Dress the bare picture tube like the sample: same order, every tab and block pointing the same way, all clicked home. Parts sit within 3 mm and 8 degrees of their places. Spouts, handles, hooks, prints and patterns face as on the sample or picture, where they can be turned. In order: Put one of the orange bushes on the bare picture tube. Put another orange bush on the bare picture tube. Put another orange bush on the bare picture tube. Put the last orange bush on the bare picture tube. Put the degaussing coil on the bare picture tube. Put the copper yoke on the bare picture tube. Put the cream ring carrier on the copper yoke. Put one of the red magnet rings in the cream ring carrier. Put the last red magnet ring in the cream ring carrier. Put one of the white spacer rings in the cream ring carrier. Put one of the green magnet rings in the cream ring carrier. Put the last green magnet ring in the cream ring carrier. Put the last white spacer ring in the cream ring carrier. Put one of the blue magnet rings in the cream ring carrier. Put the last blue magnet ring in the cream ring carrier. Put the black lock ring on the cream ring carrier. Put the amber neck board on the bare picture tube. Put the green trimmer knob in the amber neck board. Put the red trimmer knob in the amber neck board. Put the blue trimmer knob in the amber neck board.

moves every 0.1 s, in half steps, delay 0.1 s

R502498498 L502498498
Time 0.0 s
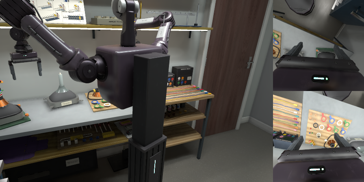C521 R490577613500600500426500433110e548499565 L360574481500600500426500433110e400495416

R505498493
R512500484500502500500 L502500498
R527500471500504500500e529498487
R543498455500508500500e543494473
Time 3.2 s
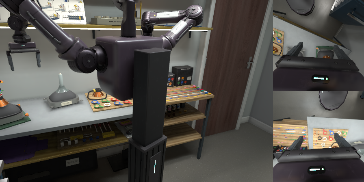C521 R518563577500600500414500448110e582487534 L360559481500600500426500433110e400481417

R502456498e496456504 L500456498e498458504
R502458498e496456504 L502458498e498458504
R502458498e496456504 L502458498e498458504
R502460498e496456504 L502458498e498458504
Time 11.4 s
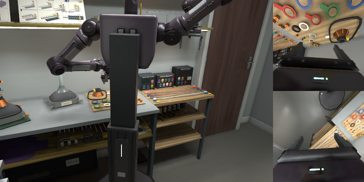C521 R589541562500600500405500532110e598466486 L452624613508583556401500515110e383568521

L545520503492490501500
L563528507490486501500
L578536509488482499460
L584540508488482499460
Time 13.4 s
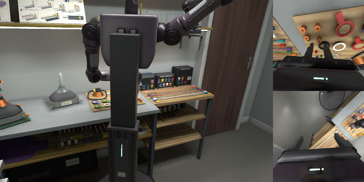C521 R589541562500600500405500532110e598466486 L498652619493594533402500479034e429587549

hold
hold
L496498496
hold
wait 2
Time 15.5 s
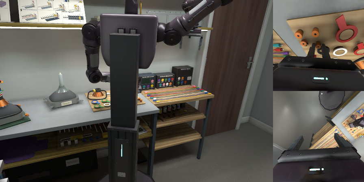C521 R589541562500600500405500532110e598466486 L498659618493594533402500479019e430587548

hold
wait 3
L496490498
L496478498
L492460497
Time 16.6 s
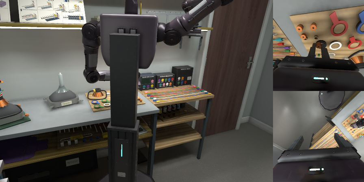C521 R589541562500600500405500532110e598466486 L492649616492594533403500477019e422587544

L407490461500490500500
L400492457500490500500
L398490458500490500500
L398490458500490502500
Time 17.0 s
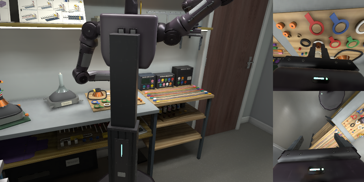C521 R589541562500600500405500532110e598466486 L472646608490594532405500470019e406584531

L400492457500490502500
L401492459500490500500e449466424
L398492458500490500500e460462416
L398490458500488500500e479464408
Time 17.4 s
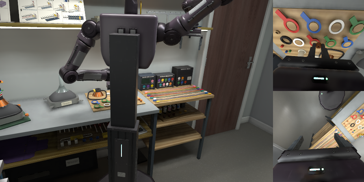C521 R589541562500600500405500532110e598466486 L450644598488594532407500463019e395576513

L400490457500488500500e498466402
L400492457500490502500e514466402
L398492458500490502500e533468403
L399490460500490502500e550472411
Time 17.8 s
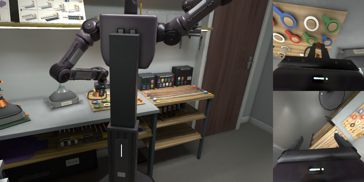C521 R589541561500600500405500532110e598466486 L428643589485594530410500456019e399569490

L397490460500490502500e561480424
L397490460500488500500e565488440
L396492458500488500500
L396492456500490500500
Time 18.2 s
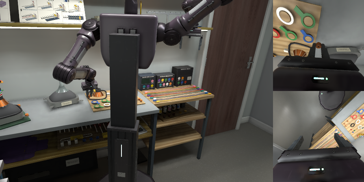C521 R589541562500600500405500532110e598466486 L405640580483594529414500449019e414566477

L398492456500490500500
L400490455500488500500
L400490457498488502500e490494499
L399490460498490502500e474492501
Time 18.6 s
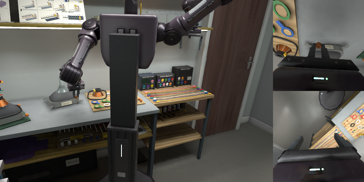C521 R589541562500600500405500532110e598466486 L383638570480594528419500442019e417565475

L397492462500490500500
L396494468500490500500
L395492478500490500500
L392494493500490500500
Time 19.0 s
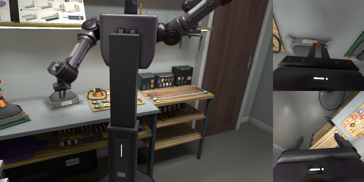C521 R589541561500600500405500532110e598466486 L360637562478594526423500436019e409564477

L392498507500490500500
L396498522498488502500
L402498536500488502500
L409498551500490500500
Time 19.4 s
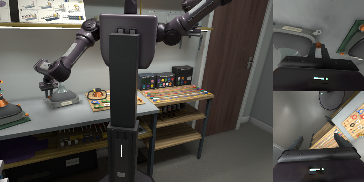C521 R588541561500600501405500532110e598466486 L336636565476594524429500429019e395565489

L419498562500490500500
L432500569500490502500
L446504571500490502500
L460508573500492502500
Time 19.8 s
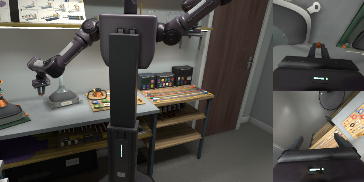C521 R588541562500600500405500532110e598466486 L319637579475594522435500424019e383565507

L471512574500492500500
L484514566500492500500
L494516555500494502500
L501526540500496502500
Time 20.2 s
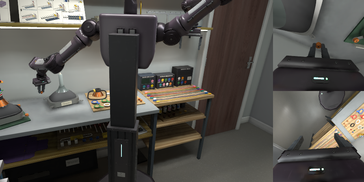C521 R588541562500600500405500532110e598466486 L313640595473594520440500420019e379564523

L501534528
L500538516502498500500
L501536506
L502528500
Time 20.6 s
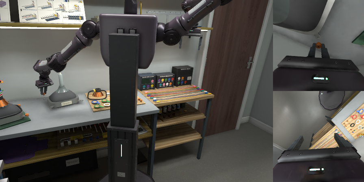C521 R588541562500600500405500532110e598466486 L312649601473594520441500419019e380565530

L502520498
hold
L504500498
hold
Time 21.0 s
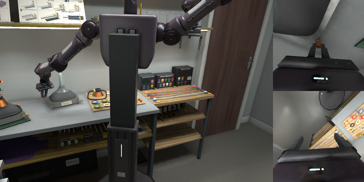C521 R588541562500600500405500532110e598466486 L312652601473594520441500419019e380565531

L502498498
hold
hold
hold
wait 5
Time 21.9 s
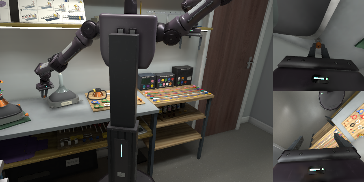C521 R588541562500600500405500532110e598466486 L313653601473594520441500419019e380565531

L506496499
hold
L504498498
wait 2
L502504498
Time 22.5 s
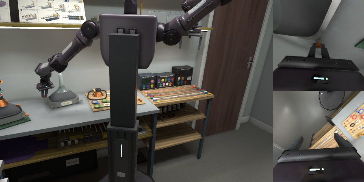C521 R588541562500600500405500532110e598466486 L313652601473594520441500419019e380566531

L502510498
L504514498
L504514498
L502512498
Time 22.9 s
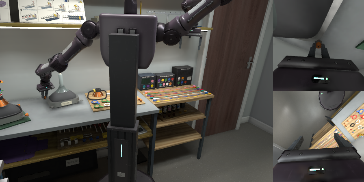C521 R588541562500600500405500532110e598466486 L313655601472594520441500419019e381566532

L504512496
L504506498
hold
hold
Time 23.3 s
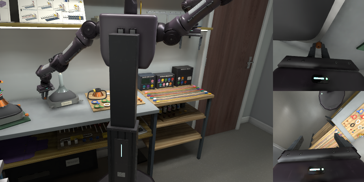C521 R589541562500600500405500532110e598466486 L313656601472594520441500419019e381566533

hold
L504514496
L502522498
L502528498
L500536496
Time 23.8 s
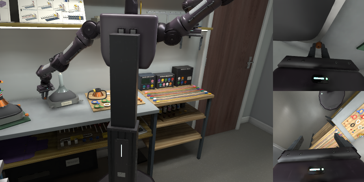C521 R590542561500600501405499532110e598466486 L313656601471593521441500419019e381566534

hold
hold
L502524498
L502514496498502498500
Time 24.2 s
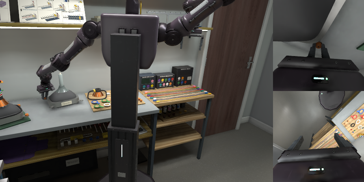C521 R589542561500600501405499532110e598466487 L313656601472594521441500419019e381566535

L502502498
L502494496
L502492498
hold
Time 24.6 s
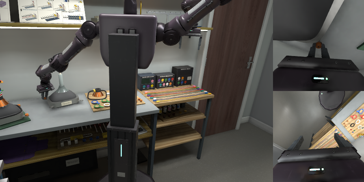C521 R588541562500600500405500532110e598466486 L313656601473594520441500420019e381566533

L502496496
L502496498
hold
hold
L502502498
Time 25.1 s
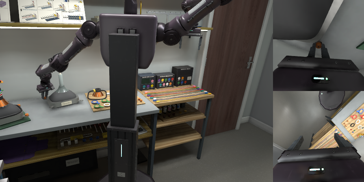C521 R588541562500600500405500532110e598466486 L313656601472594520441500420019e381566532

L502504498500500500510
L502502498500500500509
hold
L502500498
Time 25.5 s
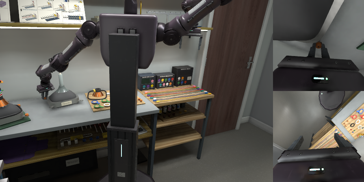C521 R588541562500600500405500532110e598466486 L313656601472594520441500420021e381566533

hold
hold
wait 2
L502492498
L502484498
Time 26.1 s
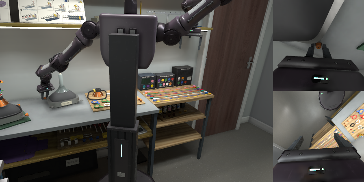C521 R588541562500600500405500532110e598466486 L313656601473594520441500420028e381566532

L502480498
L502478498
L498484500
L494494503
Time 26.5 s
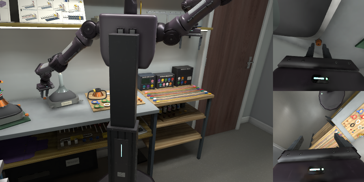C521 R588541562500600500405500532110e598466486 L313652601473594520441500420028e380565531

L496498502
hold
hold
L502496498500500500473
hold
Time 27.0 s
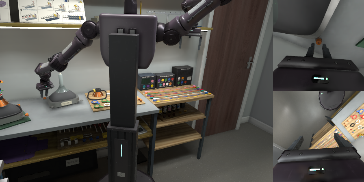C521 R588541562500600500405500532110e598466486 L312652602473594520441500420028e380565532

hold
hold
hold
hold
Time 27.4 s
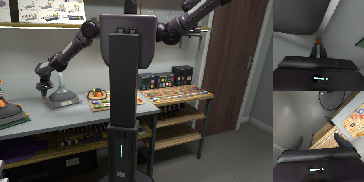C521 R588541562500600500405500532110e598466486 L312652602473594520441500420000e380565532

L502500498
L502504498
L502508498
L502508500
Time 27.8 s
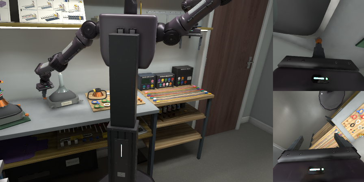C521 R588541562500600500405500532110e598466486 L312653602473594520441500420000e380565533

L502508498
hold
hold
hold
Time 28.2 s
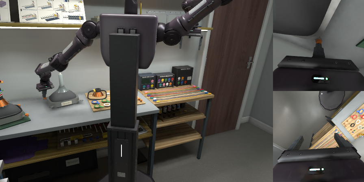C521 R589541561500600500405500532110e598466486 L312653602472594520441500420000e380565533

hold
hold
L502514498
L502520498
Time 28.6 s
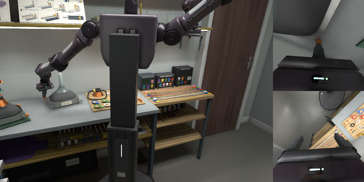C521 R589541561500600500405500532110e598466486 L312653602472594520441499419000e380565533

L502528498
L500536498
L502542498500500498500
L500546498
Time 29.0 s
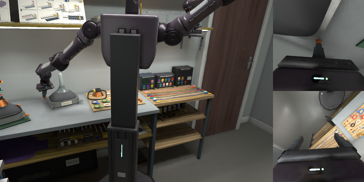C521 R590542561499600501405499532110e598466486 L312654602471594520441499419000e380565535

hold
hold
L500542498
L502536498
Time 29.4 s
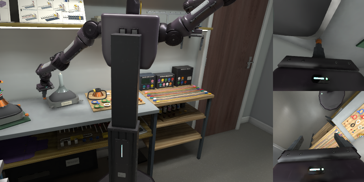C521 R590542560500600501405499532110e598466487 L312654602472594521441500420000e380565536

L502524498
L502514498
L502508500
L502502500
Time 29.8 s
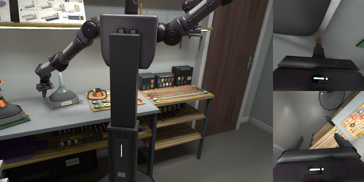C521 R588541562500600500405500532110e598466486 L312654602473594520441500419000e380565533

hold
hold
hold
L502494498
L502486498
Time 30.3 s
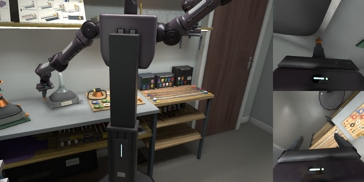C521 R588541562500600500405500532110e598466486 L312653602473594520441500420000e380565533

L502480498
L502480498
L502486496
hold
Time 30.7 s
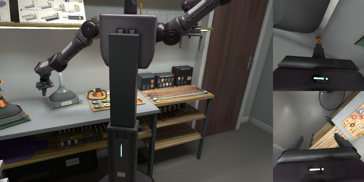C521 R588541562500600500405500532110e598466486 L312650602473594520441500420000e380565531

hold
hold
hold
hold
hold
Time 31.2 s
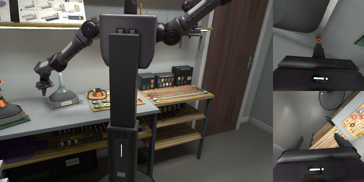C521 R588541562500600500405500532110e598466486 L312650602473594520441500419000e380565531

L502488498e494492499
L502476496500500500534
L503462488500502500500
L507454471500504500500
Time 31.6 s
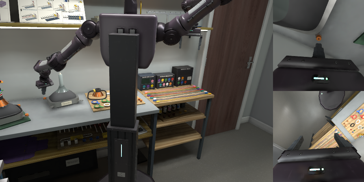C521 R588541562500600500405500532110e598466486 L312645601473594520440500420000e379563528

L510456446500508500500
L517466423500512500500
L530476410500516500500
L543482406500518500500
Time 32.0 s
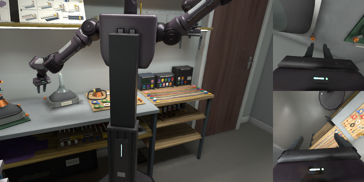C521 R588541562500600500405500532110e598466486 L316637586474594522433499425034e381563511

L556490411500518500500
L567496418500518500500
L578498428500518500500
L590500441500518498500
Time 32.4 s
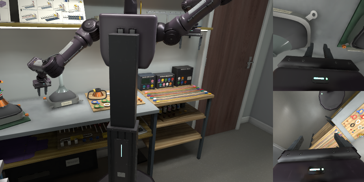C521 R588541562500600500405500532110e598466486 L331636568477594526424499435034e391563490

L598500456500518498500
L603500470500518500500
L607502485500518500500
L606504497500516500500e563510470
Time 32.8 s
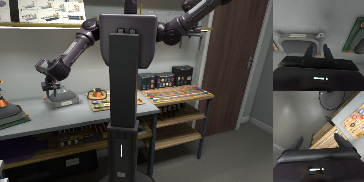C521 R588541561500600500405500532110e598466486 L353636561481594528415499447034e405561477

L606506512500518498500e569524484
L604506524502518498500
L602508530502518500500
L600508530500518500500
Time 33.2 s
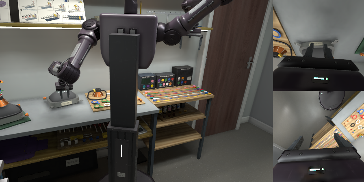C521 R589541562500600500405500532110e598466486 L377637566485594531409500459034e418565474

L601508532500516500500
L601508532500516500500
L602506530500518498500
L602506530500518498500
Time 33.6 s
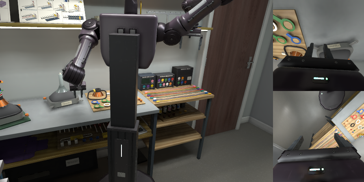C521 R589541562500600500405500532110e598466486 L399639573490594532404500471034e423566474

L601508532500518500500
L601508532502518500500e469500510
L601508532502516500500e450504520
L600506530500516500500e442514537
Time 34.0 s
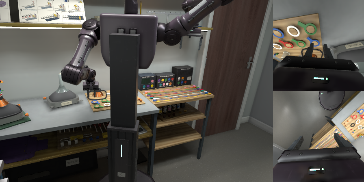C521 R589541562500600500405500532110e598466486 L422641581494594534401499484034e417567476

L600506530500518498500e440522553
L601508532500518498500e444530571
L603508532500516500500e456536584
L602506530502516500500e470538590
